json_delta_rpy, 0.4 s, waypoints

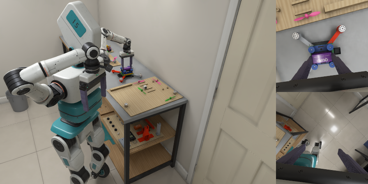R 318 -193 403, 0 0 -100, 0 -100 0, 128. L -46 748 84, 0 0 -100, -59 -81 0, 71. Base. Camera 881 -875 1020, -37 75 -54, 89 46 3

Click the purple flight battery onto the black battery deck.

{"right": {"position": {"x": 0.0, "y": -0.2, "z": -0.3}}, "left": {"position": {"x": -0.1, "y": -0.3, "z": 0.0}, "grip": 0.67}, "base": {"forward": 0.1, "left": -0.1, "turn_left": 0.0}}
